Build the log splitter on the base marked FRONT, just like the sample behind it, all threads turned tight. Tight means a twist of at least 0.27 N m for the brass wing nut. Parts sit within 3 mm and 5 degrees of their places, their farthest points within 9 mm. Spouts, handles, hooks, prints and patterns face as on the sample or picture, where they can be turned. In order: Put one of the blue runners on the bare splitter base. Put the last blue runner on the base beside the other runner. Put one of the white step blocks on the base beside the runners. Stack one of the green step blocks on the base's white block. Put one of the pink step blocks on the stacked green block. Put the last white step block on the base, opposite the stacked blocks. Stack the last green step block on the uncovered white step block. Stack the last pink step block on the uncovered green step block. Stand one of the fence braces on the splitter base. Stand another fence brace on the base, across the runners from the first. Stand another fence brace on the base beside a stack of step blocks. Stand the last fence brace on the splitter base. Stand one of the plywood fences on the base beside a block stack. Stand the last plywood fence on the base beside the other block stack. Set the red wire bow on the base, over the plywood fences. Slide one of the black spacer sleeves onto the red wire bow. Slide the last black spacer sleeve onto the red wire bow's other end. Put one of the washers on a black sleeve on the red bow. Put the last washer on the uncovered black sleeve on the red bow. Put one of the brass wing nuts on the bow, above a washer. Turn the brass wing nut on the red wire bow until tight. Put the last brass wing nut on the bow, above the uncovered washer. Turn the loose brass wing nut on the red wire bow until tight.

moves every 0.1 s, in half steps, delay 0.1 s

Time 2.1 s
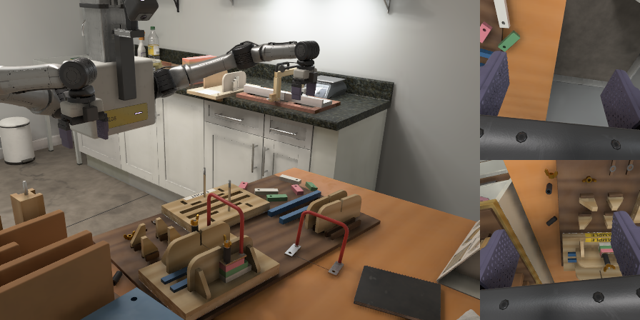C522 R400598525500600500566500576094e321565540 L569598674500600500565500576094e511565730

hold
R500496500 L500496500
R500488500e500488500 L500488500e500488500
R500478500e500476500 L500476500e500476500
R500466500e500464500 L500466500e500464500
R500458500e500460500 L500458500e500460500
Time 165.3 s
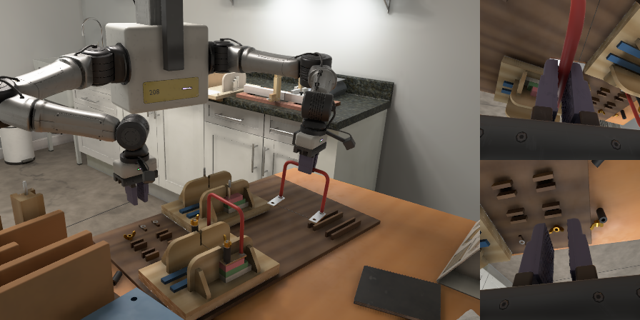C522 R439627496500600500424500435018e359564498 L545613526494600504441500419009e567556604

L420472573504510496500e517476529
L420470573506510497500
L420470573506512497500
L419470572503512497500
L419472572503510497500e500478503
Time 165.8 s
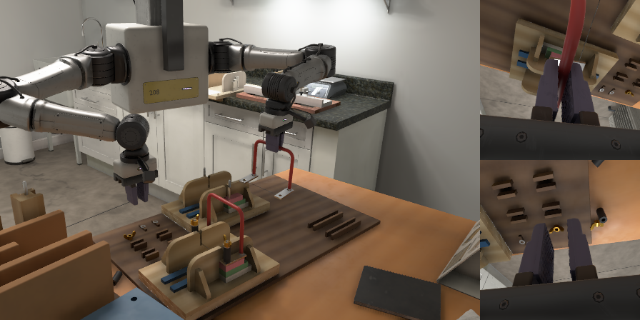C522 R439627496500600500424500435018e359565498 L524605545499600508434505425009e570551609

L418472574504510496500e494474492
L419472572504510496500e490476485
L419480572504510496500e488482481
L422490572504510496500e484488474
L430508563504510498500e482498469
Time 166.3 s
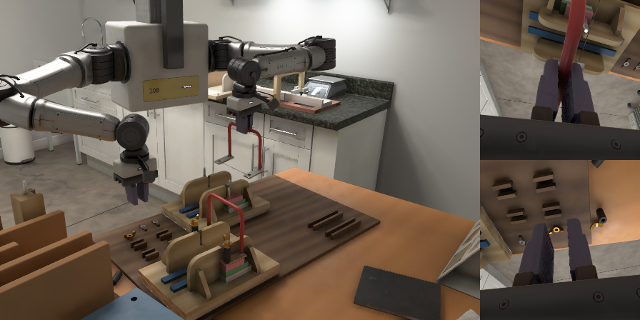C522 R439627496500600500424500435018e359564498 L503599565505599510428510432009e567545606

L445528547504508498500e479506467
L466538528
L484536515500502500500
L496522504
hold
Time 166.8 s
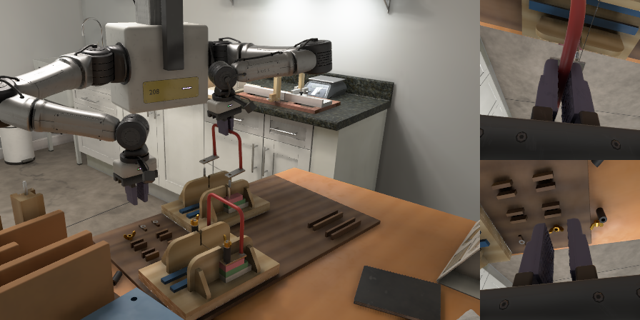C522 R439627496500600500424500435018e359564498 L493606574506599511425512435009e564549600

hold
L500498500
hold
L499502501
L500508503
L500510503
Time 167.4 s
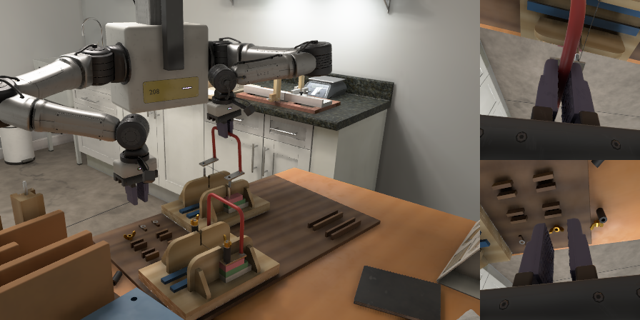C522 R439627496500600500424500435018e359564498 L493608574506599511425512435009e564550600

L501510501
L500510500
L500510500
L500510500
L499510499
